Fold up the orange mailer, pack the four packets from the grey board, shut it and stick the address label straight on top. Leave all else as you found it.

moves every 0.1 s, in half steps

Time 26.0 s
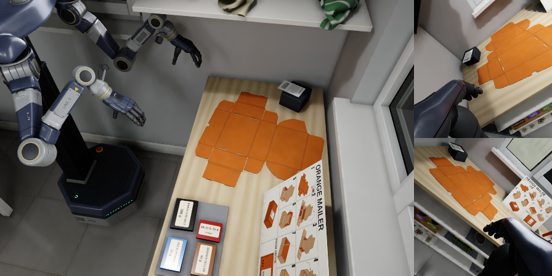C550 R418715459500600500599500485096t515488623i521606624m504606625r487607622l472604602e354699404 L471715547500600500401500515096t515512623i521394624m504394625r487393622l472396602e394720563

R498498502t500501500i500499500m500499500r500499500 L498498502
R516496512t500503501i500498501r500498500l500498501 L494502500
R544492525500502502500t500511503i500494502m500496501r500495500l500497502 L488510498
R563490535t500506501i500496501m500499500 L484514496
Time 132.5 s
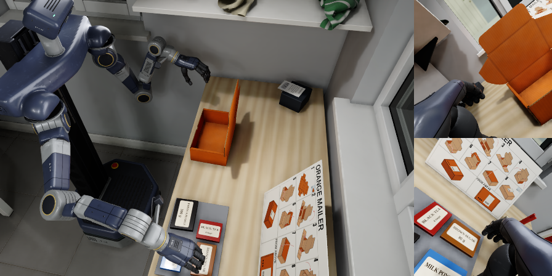C550 R481739334500600500598500482083t515498625i521596625m504596625r487596622l472597606e385711363 L488723526540591487413542527072t515497624i521409625m504409626r487409621l473411609e415758548

L492494498500500500500 B537524498
B527518499
B515510499
hold
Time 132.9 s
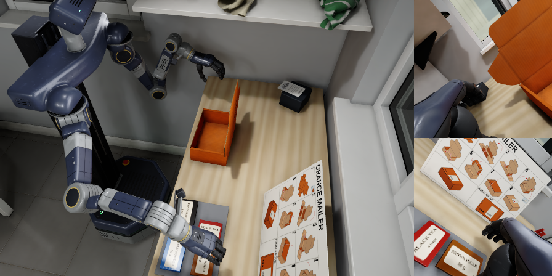C550 R494739339500600500598500481083t515498625i521596625m504596625r487596622l472597606e398711368 L502723530540591487413542527072t515497624i521409625m504409626r487409621l473411609e430758553

hold
hold
hold
hold
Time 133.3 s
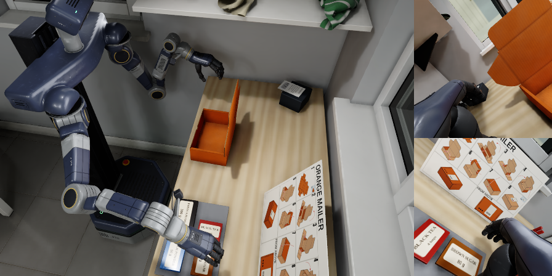C550 R492739338500600500598500481083t515498625i521596625m504596625r487596622l472597606e398711368 L501722530540591487414542527072t515497624i521409625m504409626r487409621l473411609e429758553

hold
hold
hold
hold
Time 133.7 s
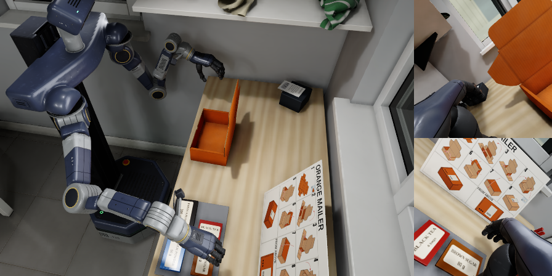C550 R493739338500600500598500481083t515498625i521596625m504596625r487596622l472597606e398711368 L501723530540591487414542527072t515497624i521409625m504409626r487409621l473411609e430758553

hold
R498542506
R496584510
R496584506
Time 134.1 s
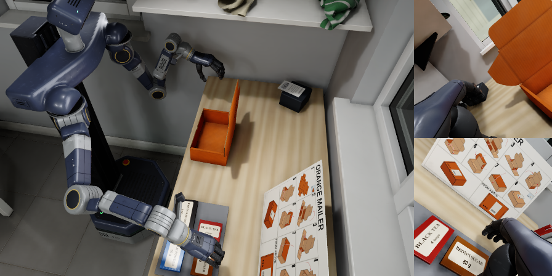C550 R493748339500600500598500481083t515498625i521596625m504596625r487596622l472597606e397716369 L501723530540591487414542527072t515497624i521409625m504409626r487409621l473411609e430758553

R498562502
R498546502
R498532502
R498516502
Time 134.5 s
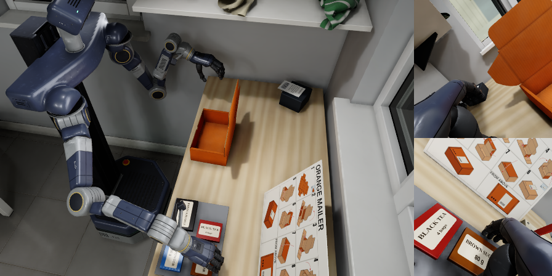C550 R493760339500600500598500481083t515498625i521596625m504596625r487596622l472597606e396722371 L501723530540591487414542527072t515497624i521409625m504409626r487409621l473411609e430758553

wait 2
Rt500503500i500498500m500497500r500497500l500498501
Rm500498500
Rt500502500i500498500m500498500r500498500
Rt500504500i500497500m500498500
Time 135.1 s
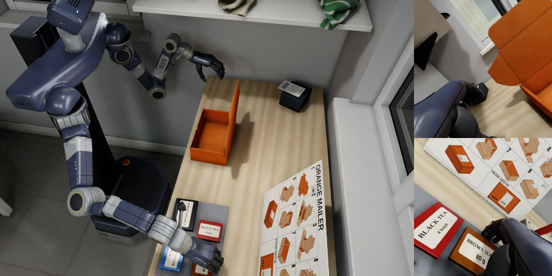C550 R493761339500600500598500481079t515500625i521594625m504594625r487594622l472595607e396722372 L501723530540591487414542527072t515497624i521409625m504409626r487409621l473411609e430758553

Rt500509501i500494501m500496500r500497500l501497501
Rt500501500i500499500m500499500
Rt500505500i500496500m500498500r500498500
Rt500509500i500494500m500497500
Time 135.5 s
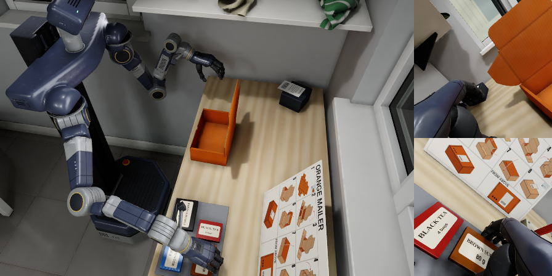C550 R493761339500600500598500481070t515506625i521590626m504591625r487591622l473592608e396722372 L501723530540591487414542527072t515497624i521409625m504409626r487409621l473411609e430758553

Rt500514500i500492500m500495500r500498500l500498501
Rt500514499i500492500r500494500l500495501
Rt501514499i500490500m500495500r500493500l500494501
Rt501515499m500494500r500498500l500495500
